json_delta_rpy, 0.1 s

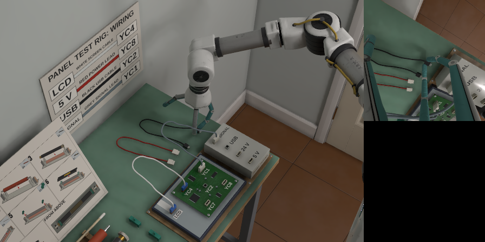R 611 -280 32, 4 -1 -100, -98 19 -4, 92, tips 0 -132 181, 11 6 201, -11 7 200. Base. Camera 142 731 1437, 29 -56 -78, -89 -46 0

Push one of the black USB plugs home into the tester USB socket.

{"arm": {"position": {"x": -8.0, "y": -5.9, "z": 12.5}, "rotation": {"roll": -0.3, "pitch": 0.3, "yaw": -1.5}, "grip": 0.44}}
